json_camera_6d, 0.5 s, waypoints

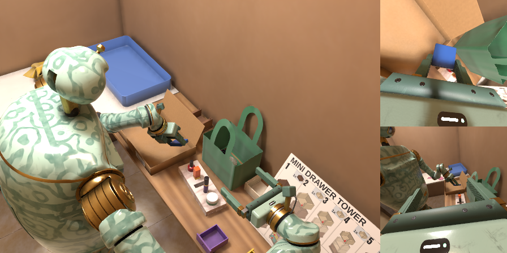R 139 147 996, -57 -53 63, 82 -39 42, 110. L -54 60 1457, 45 46 76, 86 1 -51, 53. Base. Camera 1180, 2 -72 -70
{"right": {"position": [0.139, 0.147, 0.996], "rotation": [-0.021, -0.753, -0.658, 0.822, -0.388, 0.417], "gripper": 0.110}, "left": {"position": [-0.054, 0.060, 1.457], "rotation": [0.244, -0.885, 0.395, 0.859, 0.008, -0.513], "gripper": 0.053}, "base": [0.000, 0.000, 0.000]}

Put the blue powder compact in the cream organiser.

{"right": {"position": [0.139, 0.148, 0.995], "rotation": [-0.022, -0.753, -0.658, 0.822, -0.388, 0.416], "gripper": 0.110}, "left": {"position": [0.020, 0.092, 1.364], "rotation": [0.029, -0.575, 0.817, 0.902, -0.338, -0.270], "gripper": 0.046}, "base": [0.000, 0.000, 0.000]}
